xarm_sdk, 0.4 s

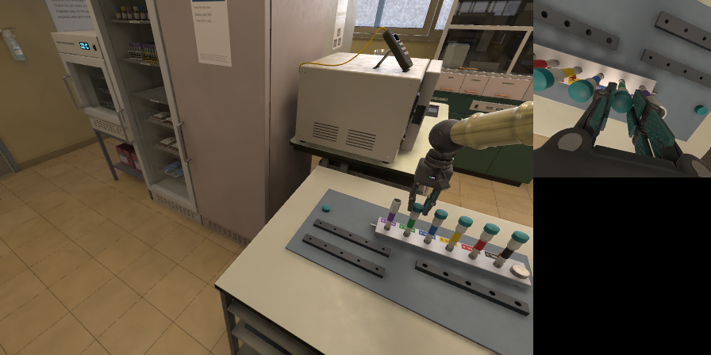R 786 -382 170, 0 -1 -100, 38 93 -1, 29. Base. Camera 136 12 672, 82 11 -56, 13 -99 0
arm.set_servo_cartesian([786.2, -382.4, 170.3, -179.5, 0.4, 157.9])
arm.set_gripper_position(217)
base.move(0.0, 0.0, 0.0)

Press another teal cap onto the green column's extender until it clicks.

arm.set_servo_cartesian([786.5, -383.4, 163.9, -179.5, 0.4, 157.9])
arm.set_gripper_position(309)
